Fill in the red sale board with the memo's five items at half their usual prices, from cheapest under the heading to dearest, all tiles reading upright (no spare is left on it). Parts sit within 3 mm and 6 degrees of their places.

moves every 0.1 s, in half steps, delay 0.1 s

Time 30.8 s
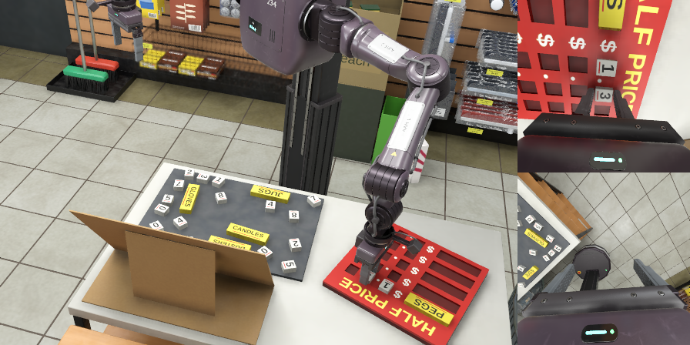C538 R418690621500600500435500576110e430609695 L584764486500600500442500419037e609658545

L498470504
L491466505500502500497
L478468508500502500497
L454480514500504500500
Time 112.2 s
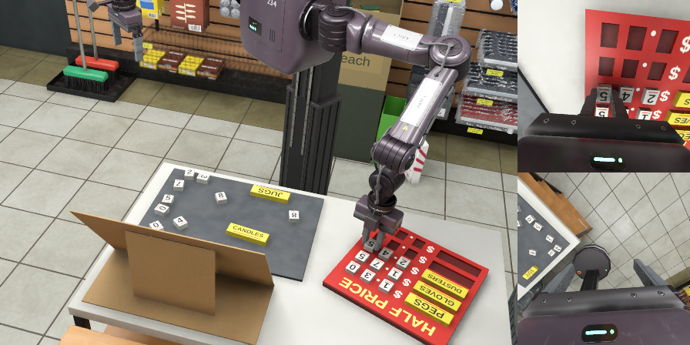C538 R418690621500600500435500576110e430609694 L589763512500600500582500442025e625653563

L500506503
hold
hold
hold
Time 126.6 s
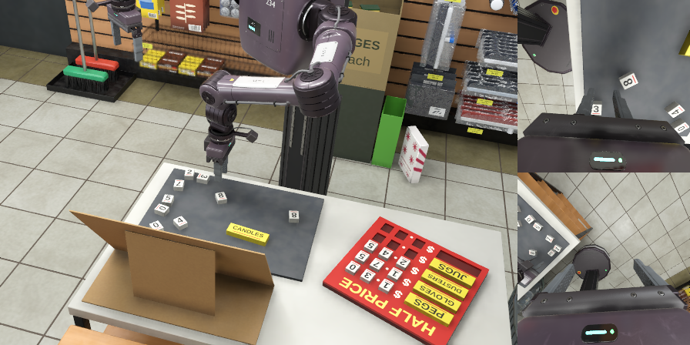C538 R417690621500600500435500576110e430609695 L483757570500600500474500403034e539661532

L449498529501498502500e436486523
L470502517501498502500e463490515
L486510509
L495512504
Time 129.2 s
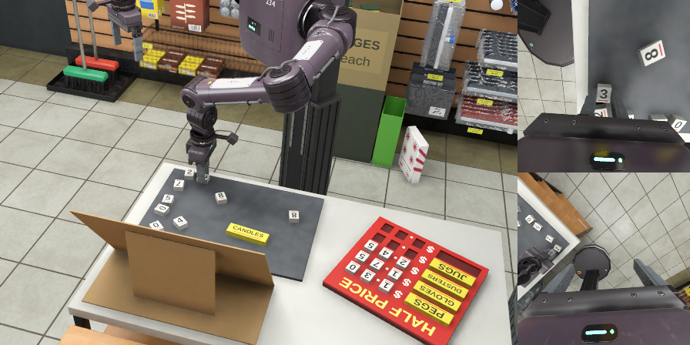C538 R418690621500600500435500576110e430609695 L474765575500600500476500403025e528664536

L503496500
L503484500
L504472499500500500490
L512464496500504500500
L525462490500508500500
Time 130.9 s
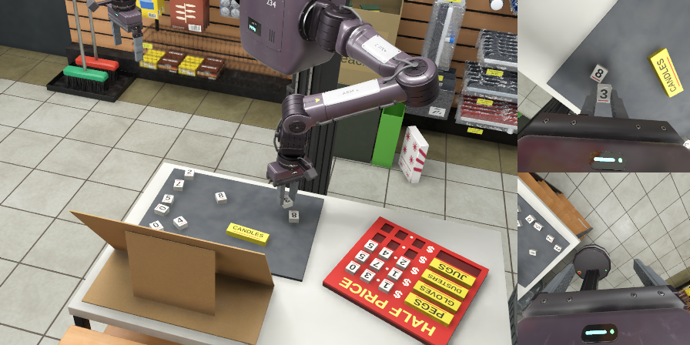C538 R418690621500600500435500576110e430609695 L537756541499600500410499457025e602657540

L615498448499548498500
L615500451499546498500
L616500452500546500500e550490568
L617498454500546500500e538484559
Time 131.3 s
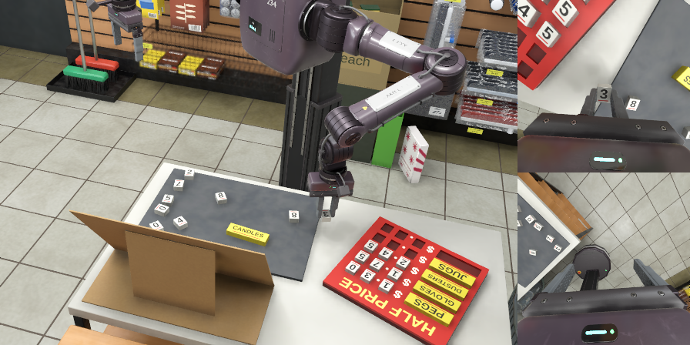C538 R418690621500600500435500576110e430609694 L566756528499600501400499496025e625658563

L618498455499546498500e528488550
L618498455499548498500e521490542
L617498454500548500500
L614498456500546500500
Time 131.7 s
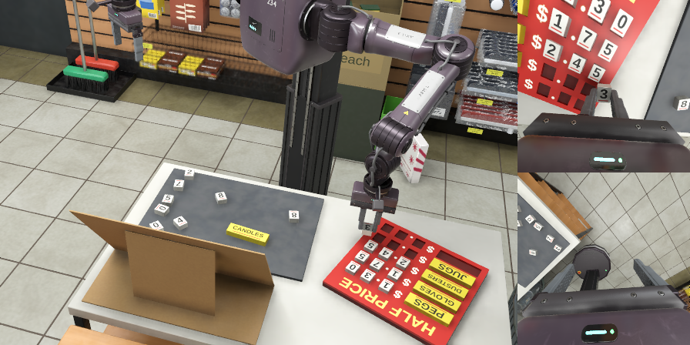C538 R418690621500600500435500576110e430609694 L593756517500600501405499531025e630655572

L602498461497540500500
L584500468497534500500e499494498
L561506476499526498500
L539514484500516500500
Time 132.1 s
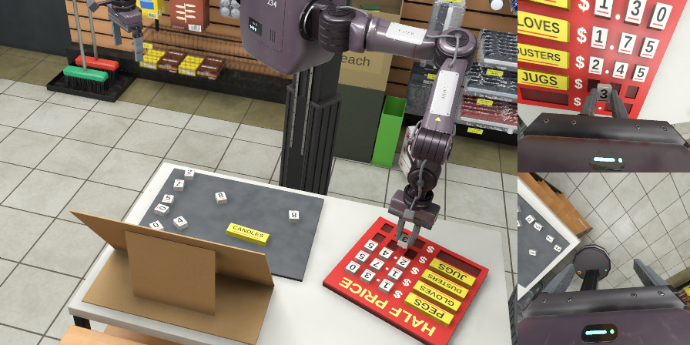C538 R418690621500600500435500576110e430609694 L612757509500600500416500555025e630653572

L522518492500508500500
L509520498499504498500
L504514502499502498500
L500508503
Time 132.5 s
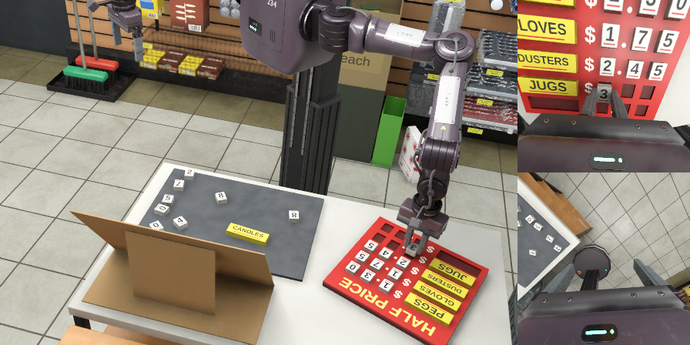C538 R418690621500600500435500576110e430609694 L615761508500600500419500558025e629653570

hold
L500500503
hold
hold
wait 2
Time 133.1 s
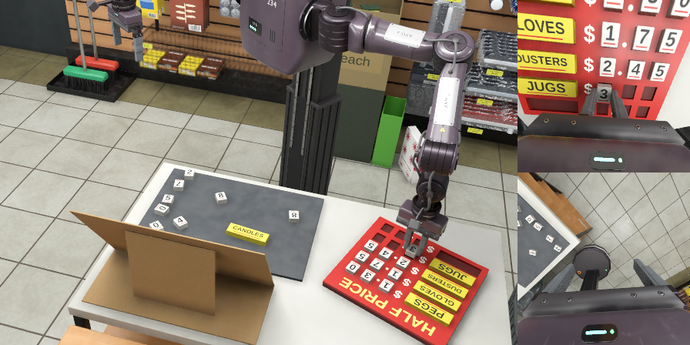C538 R418690621500600500435500576110e430609694 L615762508500600500419500558025e629653570

hold
L498496504
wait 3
L500502503
L500506503500502500500
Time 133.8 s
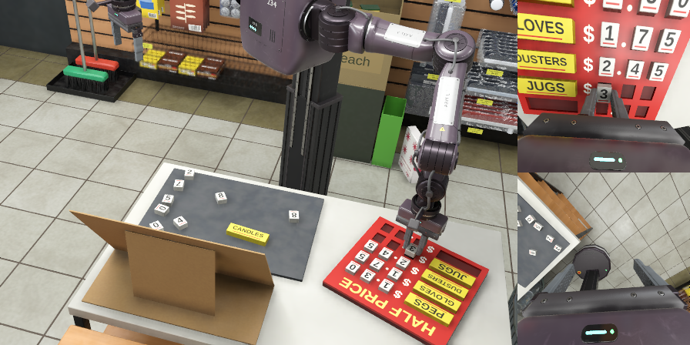C538 R418690621500600500435500576110e430609694 L615761508500600500419500558025e629653570

L500508503
L501508504
L501506504
L500506503
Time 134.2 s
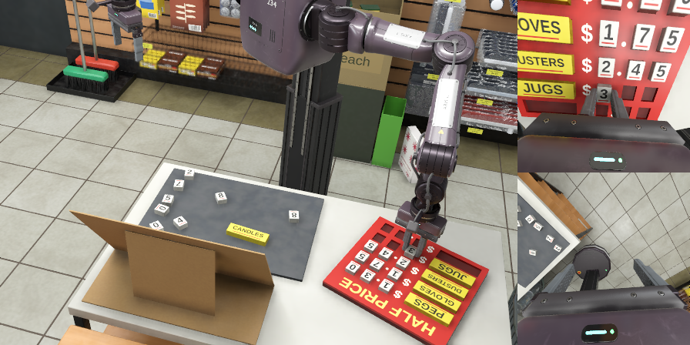C538 R418690621500600500435500576110e430609694 L615763508500600500419500559025e629653569

hold
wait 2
L501500502500500500510
L501500502500500500506
hold
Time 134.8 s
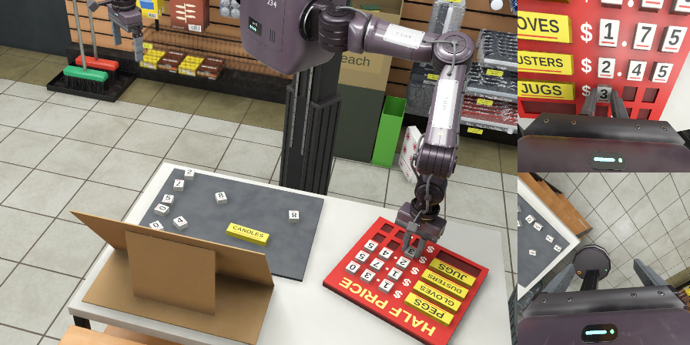C538 R418690621500600500435500576110e430609694 L615764508500600500419500559025e628654569

hold
hold
hold
L498488504
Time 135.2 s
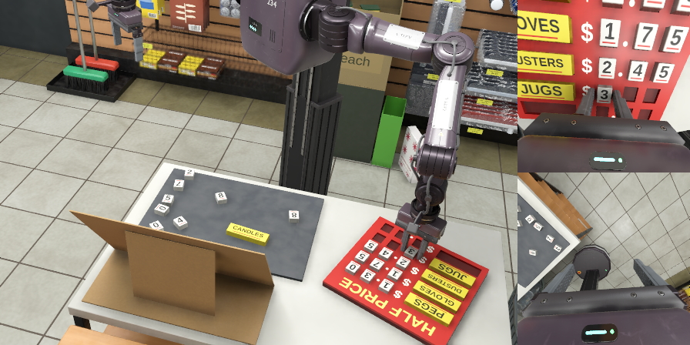C538 R418690621500600500435500576110e430609694 L615765508500600500419500559031e628654569

L500476503
L497468505500498500504e509500514
L486464509500496500500
L466472515500492500500
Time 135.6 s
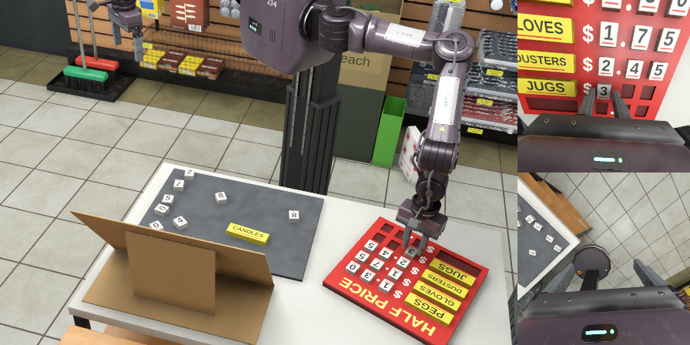C538 R418690621500600500435500576110e430609694 L614760508500600500419500558031e629653571

L445488527500486500500
L420496534500482500500
L400498542500476500500e497514493
L390498545500472500500e493518485
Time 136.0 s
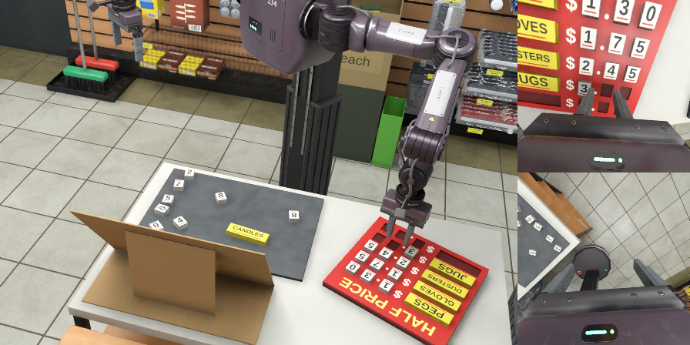C538 R418690621500600500435500576110e430609694 L602757513500600500413500550035e630653572

L387498545500472500500e487516472
L387498548500472500500e480514460
L387498548500472500500
L387498548501472502500
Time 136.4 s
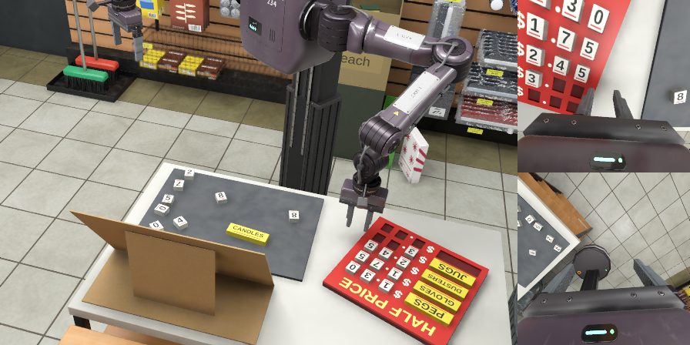C538 R418690621500600500435500576110e430609694 L577757523500600500405500530035e628657567

L387498548501472502500
L397498545500474500500
L411498539500478500500
L428500532498482501500
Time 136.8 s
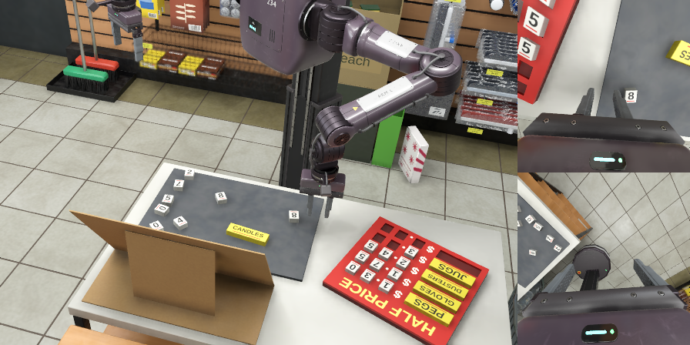C538 R418690621500600500435500576110e430609694 L550757534500600500400500508035e613657549

L451500522498486501500
L471504516501492502500
L486510509
L495512504
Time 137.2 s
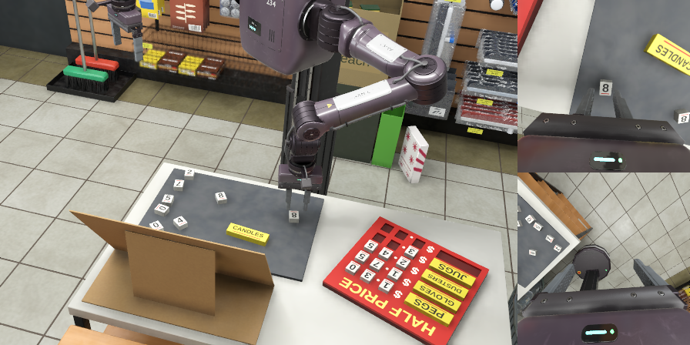C538 R418690621500600500435500576110e430609694 L540757538500600500400500499035e607658544

L500508503
L500504503
hold
hold
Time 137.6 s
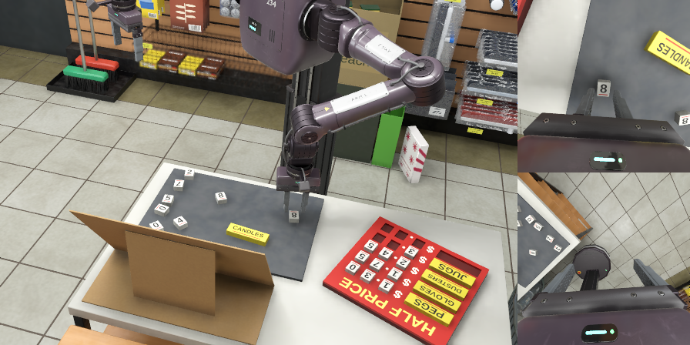C538 R418690621500600500435500576110e430609694 L539760539500600500400500499035e606658542

hold
L501508502
L501516502
L500518503
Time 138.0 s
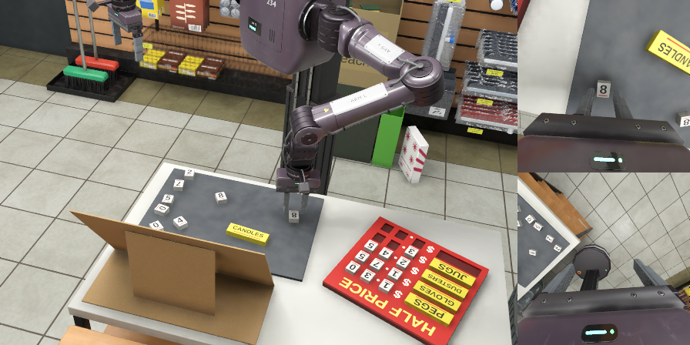C538 R418690621500600500435500576110e430609694 L540761539500600500400500499035e606658542

L500518503
L498512501
L500506503500500500483
L500502503
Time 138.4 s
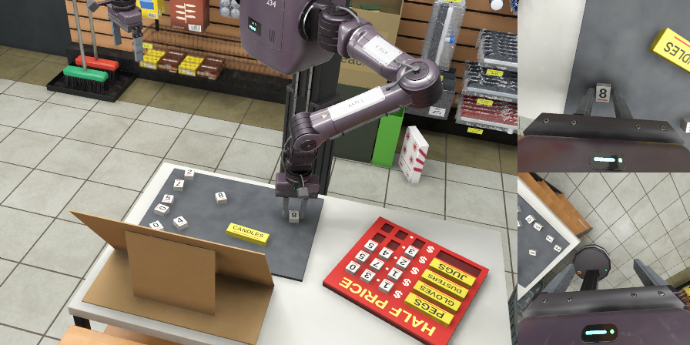C538 R418690621500600500435500576110e430609694 L539765539500600501400500499035e604659541

hold
hold
hold
hold
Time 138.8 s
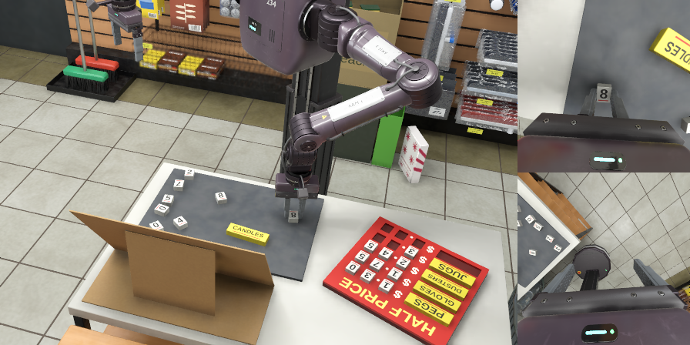C538 R418690621500600500435500576110e430609694 L539765539500600501400500499025e604659541

L501496502
L501484502
L503470503498500501490
L512462498497502500500
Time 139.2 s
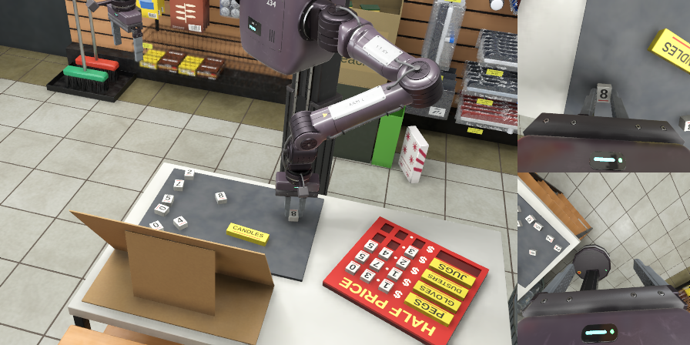C538 R418690621500600500435500576110e430609694 L539763538500600500400500499025e604658541

L523462494499506498500
L547472485502512499500
L572484478500520500500e557502557
L596492469500526500500e568504571
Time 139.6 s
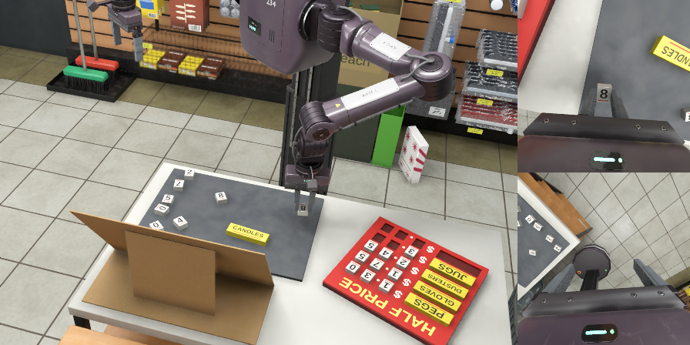C538 R418690621500600500435500576110e430609694 L547756536500600500400500507025e612657547

L610496465500530500500e563502578
L619500463500532500500e549496573
L619500460500534500500e539490564
L617498460499534498500e527488553
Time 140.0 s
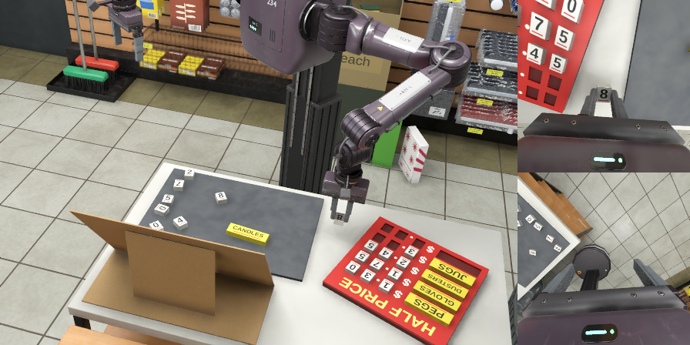C538 R418690621500600500435500576110e430609694 L576756526499600500406499533025e628657568

L613498462499534498500e520490540
L604498467500530500500e511490527
L587500473500524500500e508492516
L562506481499518498500
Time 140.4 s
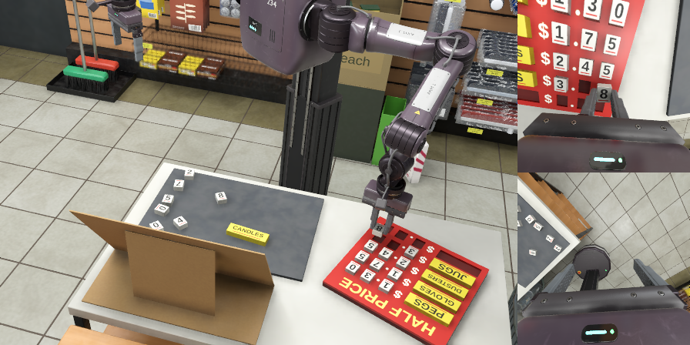C538 R418690621500600500435500576110e430609694 L596756518499600501414499551025e631655575

L541514487499512498500
L522518492499506498500
L509520498
L504516502500502500500
